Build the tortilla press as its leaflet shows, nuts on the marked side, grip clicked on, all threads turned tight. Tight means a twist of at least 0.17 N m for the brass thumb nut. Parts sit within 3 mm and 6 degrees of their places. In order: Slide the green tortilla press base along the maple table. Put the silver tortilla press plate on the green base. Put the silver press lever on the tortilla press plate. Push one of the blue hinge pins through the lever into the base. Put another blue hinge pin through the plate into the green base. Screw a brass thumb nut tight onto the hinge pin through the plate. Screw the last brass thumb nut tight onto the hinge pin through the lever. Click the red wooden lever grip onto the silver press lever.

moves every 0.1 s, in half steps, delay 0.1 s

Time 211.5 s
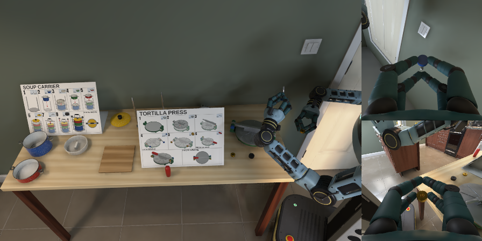C546 R650736462450533420415500552000t519496630i519509630m481519631r481482631e752715491 L612688467550470581428538559015t518517630i519486630m481495631r481504631e639729374

R457556560509520493500 L507586481467488536500i504538473
R442576581512526490500 L510616476453484549500i504538473
R434590596514530490500 L511636472446484559500i504538473
R432590598513532488500 L514650469441486562500t500474487i504538473
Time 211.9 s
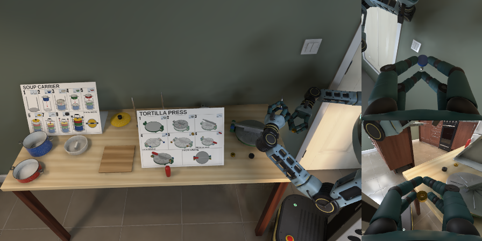C546 R642745472444538426421500561000t519496630i519509630m481519631r481482631e748717493 L614703465548495588418533547015t518517630i519486630m481495631r481504631e638730366

R437584593514530490500 L514654469437488565500i504538473
R452564572510524493500 L515656471436492566500i504538473
R466544549509518495500 L515656473434494567500i504538473
R481526528 L514650475436496562500i504538473e489492474
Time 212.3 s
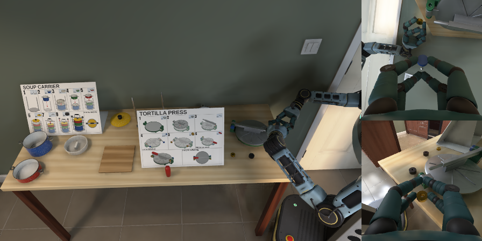C546 R632758486436545437430501571000t519496630i519509630m481519631r481482631e740721495 L616729460536540584407515533015t518517630i519486630m481495631r481504631e637729354

L513640480441498556500i504538473e493496491
Ri500496499 L513618486450500545500i504538473e498500507
L510592493464500533500i504538473
L508560498477500521500i504538473
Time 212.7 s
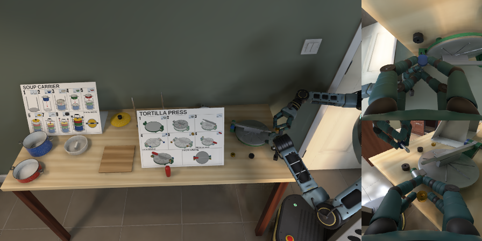C546 R631760489435546440432500574000t519496630i519509630m481519631r481482631e737722495 L617751457519571567405497530015t518517630i519486630m481495631r481504631e635729351

L504536501i504538473
Li504538473
Li504538473
Li504538473
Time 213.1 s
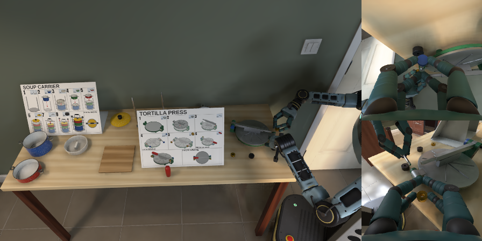C546 R631760489435547440433500574000t519495630i519509630m481519631r481482631e737722495 L618757458514577562405493530015t518517630i519486630m481495631r481504631e635729353

Li504538473
Li504538473
Li504538473
Li504538473
Li504538473
Li504538473
Li504538473
Li504538473
Li504538473
Li504538473
Li504538473
Li504538473
L502500499494500502500i504538473
L502500501488500503500i504538473
L503500503479498506500i504538473
L504500505471498508500i504538473
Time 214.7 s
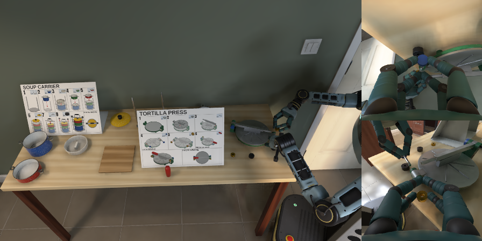C546 R631760489435547440433500574000t519495630i519509630m481519631r481482631e737722495 L618758458513579560405493530015t518517630i519486630m481495631r481504631e635729354

L504502505466498512500i504538473
L502502506464498512500i504538473
L502502506464498512500i504538473
L502500506464498512500i504538473
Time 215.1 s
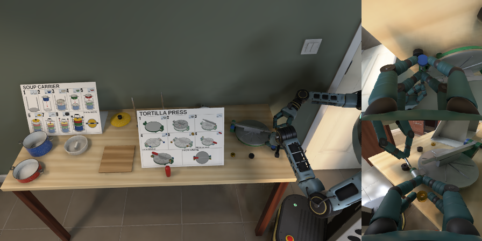C546 R631760489435547440433500574000t519495630i519509630m481519631r481482631e737722495 L618759459509588546405493531015t518517630i519486630m481495631r481504631e632727361

Ri500497498 L504500505464498512500i504538474
L504500505462498513500i504538474
Ri500497499 L504500505462498513500i504538474
Ri500497499 L504502507462498513500i504538473
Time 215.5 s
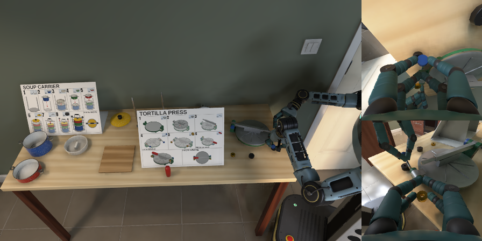C546 R631760489435547440433500574000t519496630i519509630m481519631r481482631e737722495 L618759459502596528405493531015t518517630i519486630m481495631r481504631e628725370

L504502507464498512500i504538473
L504502507464498512500i504538473
L504502505464498512500i504538474
L504502505464498512500i504538474
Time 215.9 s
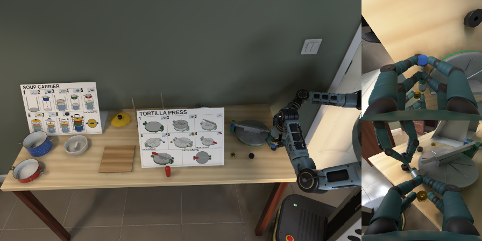C546 R631760489435547440433500574000t519496630i519509630m481519631r481482631e738722495 L618760460496600508405493531015t518517630i519486630m481495631r481504631e627721381

L502502506464498512500i504538474
L502502506464498512500i504538474
L503502503469500509500i504538474
L502500501477500507500i504538474
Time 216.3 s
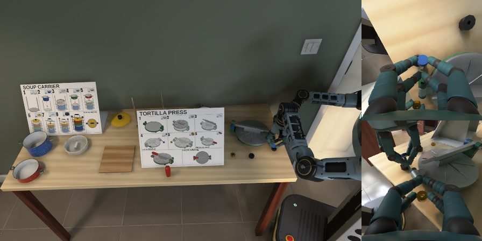C546 R631760489435547440433500574000t519496630i519509630m481519631r481482631e738722495 L618761461490599488405494531015t518517630i519486630m481495631r481504631e628716392

L502500501485500506500i504538474
Ri500496499 Li504538474e494484516
Li504538474
Li504538474e486488502
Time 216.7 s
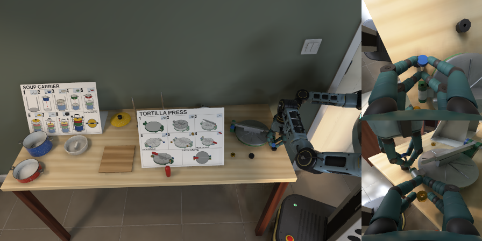C546 R631760489435547440433500574000t519496630i519509630m481519631r481482631e738722495 L619761462486596477405494532015t518517630i519486630m481495631r481504631e629712398

Li504538474
Li504538474
Li504538474
Li504538474
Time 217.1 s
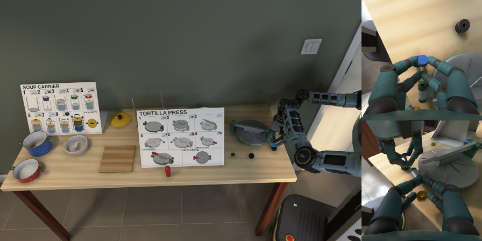C546 R631760489435547440433500574000t519495630i519509631m481519631r481482631e738722495 L619761462486596477405494532015t518517630i519486630m481495631r481504631e627711398

Li504538474
Li504538474
Li504538474
Li504538474
Li504538474
Li504538474
Li504538474
L501496498i504538474
L501492496502500499500i504538474e489494497
L500488494511500495500i504538474e476496482
L498488492521500492500i504538474e471506463
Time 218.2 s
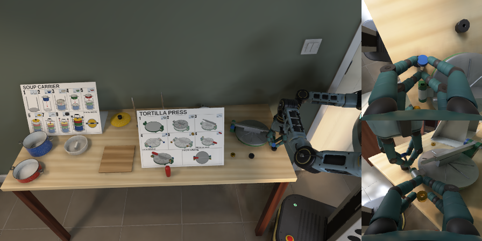C546 R631760489435547440433500574000t519495630i519509631m481519631r481482631e738722495 L619760462486596477405494532015t518517630i519486630m481495631r481504631e627711398

L497490490532500489500i504538474
L499494488538500487500i504538474
L499496488544502486500i504538474
L499496488546502485500i504538474
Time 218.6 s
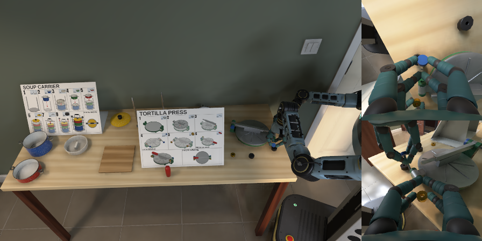C546 R631760489435547440433500574000t519495630i519509631m481519631r481482631e737722495 L618759461491599494405494531015t518517630i519486630m481495631r481504631e622713390

L499496488546502485500i504538474
L498496486546500485500i504538474
Ri500497498 L496496487546500485500i504537474
L496496487546500485500i504537474
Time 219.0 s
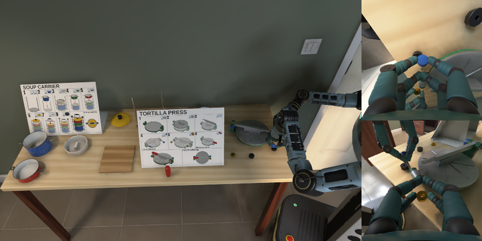C546 R631760489435547440433500574000t519495630i519509631m481519631r481482631e738722495 L618759460499598518405494530015t518517630i519486630m481495631r481504631e621718376

L496496487548500484500i504537474
Ri500497499 L496498487546500485500i504538474
L499498488540500489500i504538474
L499498490531500491500i505537474
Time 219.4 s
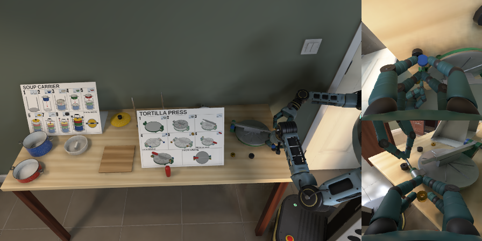C546 R631760489435547440433500574000t519496630i519509630m481519631r481482631e737722495 L618758459507590542404494529015t518517630i519486630m481495631r481504631e623722362

L500498494519500495500i505537474
L499498496512500497500i505537474
Li505537474
Li505537474
